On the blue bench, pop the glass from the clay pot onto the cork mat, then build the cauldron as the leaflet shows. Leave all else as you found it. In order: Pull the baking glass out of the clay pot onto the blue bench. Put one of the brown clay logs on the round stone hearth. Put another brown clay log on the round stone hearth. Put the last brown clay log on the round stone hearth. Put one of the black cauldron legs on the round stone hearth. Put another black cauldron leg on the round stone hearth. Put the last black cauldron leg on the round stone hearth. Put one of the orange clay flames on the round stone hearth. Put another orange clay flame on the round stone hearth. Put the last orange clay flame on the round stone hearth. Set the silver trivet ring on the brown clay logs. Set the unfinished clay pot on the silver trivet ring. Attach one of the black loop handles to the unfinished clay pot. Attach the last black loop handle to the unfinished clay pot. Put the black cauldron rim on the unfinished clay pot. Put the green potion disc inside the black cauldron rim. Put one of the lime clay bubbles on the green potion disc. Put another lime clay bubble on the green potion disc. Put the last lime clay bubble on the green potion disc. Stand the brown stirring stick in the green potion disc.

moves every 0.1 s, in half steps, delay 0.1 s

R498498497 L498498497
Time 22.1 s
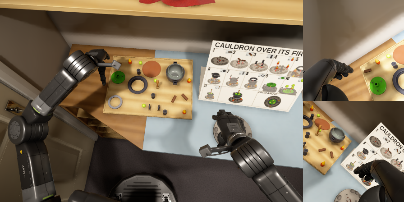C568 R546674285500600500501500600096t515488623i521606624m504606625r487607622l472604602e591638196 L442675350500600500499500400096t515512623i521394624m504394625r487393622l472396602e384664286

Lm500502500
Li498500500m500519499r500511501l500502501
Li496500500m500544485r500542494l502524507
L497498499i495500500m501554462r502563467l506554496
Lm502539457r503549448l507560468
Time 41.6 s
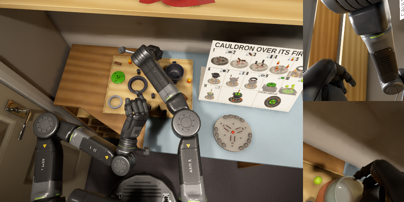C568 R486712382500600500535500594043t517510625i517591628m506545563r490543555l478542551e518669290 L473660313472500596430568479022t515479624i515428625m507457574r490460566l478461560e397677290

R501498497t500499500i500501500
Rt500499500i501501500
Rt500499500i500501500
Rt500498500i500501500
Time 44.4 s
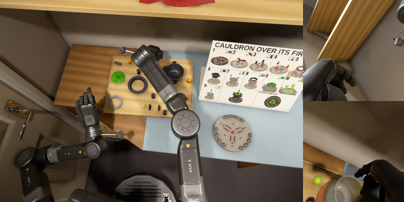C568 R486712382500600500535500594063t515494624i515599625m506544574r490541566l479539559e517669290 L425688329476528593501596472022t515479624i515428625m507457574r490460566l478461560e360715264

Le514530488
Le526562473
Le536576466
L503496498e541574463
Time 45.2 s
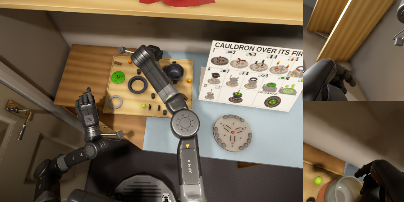C568 R486712382500600500535500594063t515494624i515599625m506544574r490541566l479539559e517669290 L425688329476528593501596471022t515479624i515428625m507457574r490460566l478461560e373737253

Le577560453
Le583552452
Le588544452
Le593536453
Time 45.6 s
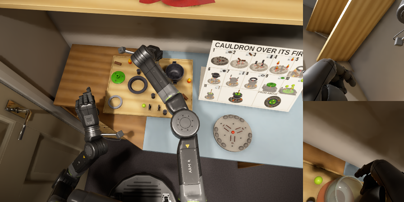C568 R486712382500600500535500594063t515494624i515599625m506544574r490541566l479539559e517669290 L425687329476528593501596471022t515479624i515428625m507457574r490460566l478461560e393752240

Le591528457
hold
hold
Le506502499
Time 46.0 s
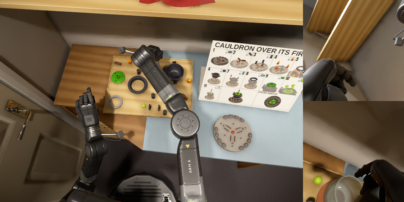C568 R486712382500600500535500594063t515494624i515599625m506544574r490541566l479539559e517669290 L425687329476528593501596472022t515479624i515428625m507457574r490460566l478461560e405756234

hold
L501498497
L490502494502498499500e485500495
L466514489504498495500e449500483
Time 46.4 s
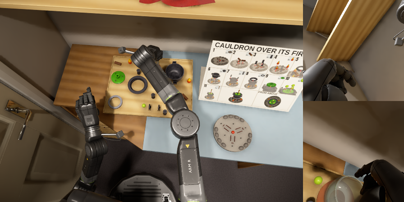C568 R486712382500600500535500594063t515494624i515599625m506544574r490541566l479539559e517669290 L425688329476528593501596472022t515479624i515428625m507457574r490460566l478461560e406756234

L445524485507498492500e420498473
L437528483507496489500e426498460
L447524484506496490500e455500459
L473510490
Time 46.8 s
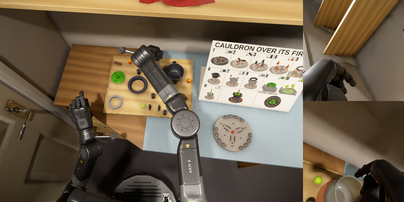C568 R486712382500600500535500594063t515494624i515599625m506544574r490541566l479539559e517669290 L415692327476525594507597476022t515479624i515428625m507457574r490460566l478461560e392756228

hold
hold
hold
R501478497 L501498497
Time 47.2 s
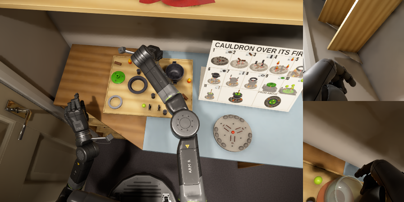C568 R486712382500600500535500594063t515494624i515599625m506544574r490541566l479539559e517669290 L412694326476525594509597477022t515479624i515428625m507457574r490460566l478461560e390756225

R503460494
R516462472500502500500
R532480447500506500500
R547488429500510500500
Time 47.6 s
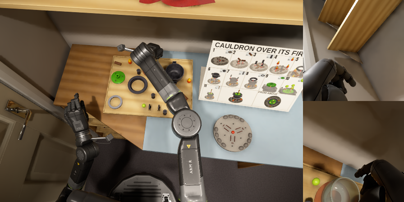C568 R487707380500600500535500594063t515494624i515599625m506544574r490541566l479539559e521666289 L411694326475525594509597477022t515479624i515428625m507457574r490460566l478461560e390756225

R553492416500514500500e608482479
R556496410498516501500e601484474
R555496408498516501500e590488471
R555498408497518499500e580490467
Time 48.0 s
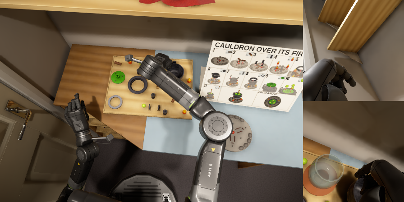C568 R499705361500600501545499589063t515494624i515599625m506544574r490541566l479539559e549662284 L412694326475525594509597477022t515479624i515428625m507457574r490460566l478461560e390756225

R555496411497518499500
R555498411497518499500
R553498412498516501500
R548496419498514501500
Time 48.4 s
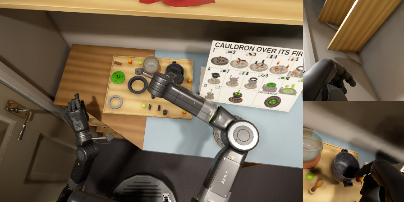C568 R509705345500600501555499584063t515494624i515599625m506544574r490541566l479539559e560661278 L412694326475525594509597477022t515479624i515428625m507457574r490460566l478461560e390756225

R542496432497510499500
R530498448497508499500e532494475
R520498463
R510498478
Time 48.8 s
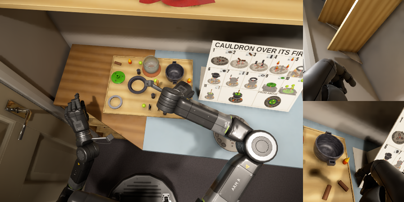C568 R517705331500600501562499579063t515494624i515599625m506544574r490541566l479539559e570661271 L412694326475525594509597477022t515479624i515428625m507457574r490460566l478461560e390756225

hold
hold
hold
hold
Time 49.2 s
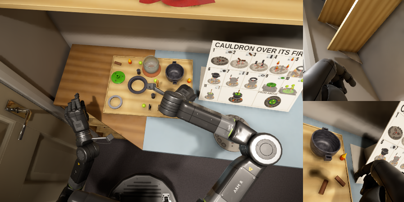C568 R519705328500600501562500578063t515494624i515599625m506544574r490541566l479539559e572661269 L412694326475525594509597477022t515479624i515428625m507457574r490460566l478461560e390756225

hold
R497498499
hold
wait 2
B502502500
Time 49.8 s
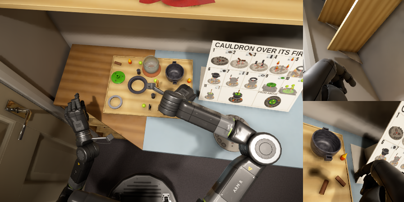C568 R518705328500600500562500578063t515494624i515599625m506544574r490541566l479539559e572661269 L412694326475525594509597477022t515479624i515428625m507457574r490460566l478461560e390756225

B511508500
B525516501
B536523501
B540526500
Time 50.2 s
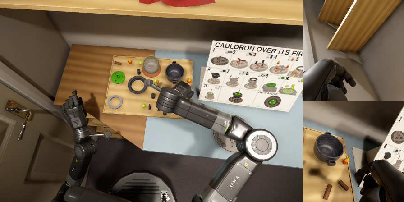C568 R514704334499600501562500578063t515494624i515599625m506544574r490541566l479539559e569661274 L408693331475524594509597477022t515479624i515428625m507457574r490460566l478461560e387756230

B537525500
B527518500
L506492490503500501500 B512508500
L508490486
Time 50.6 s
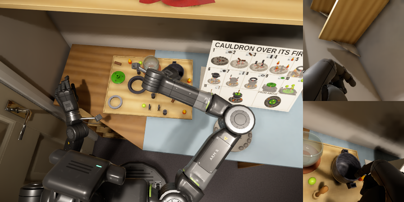C568 R504705350500600500562500579063t515494624i515599625m506544574r490541566l479539559e558661290 L397695348475525594510597477022t515479624i515428625m507457574r490460566l478461560e376756246

hold
hold
hold
hold
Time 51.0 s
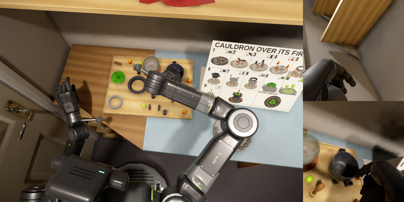C568 R505705348499600501562500578063t515494624i515599625m506544574r490541566l479539559e559661290 L399694345475524594509597478022t515479624i515428625m507457574r490460566l478461560e377756245

L497498499
hold
hold
hold
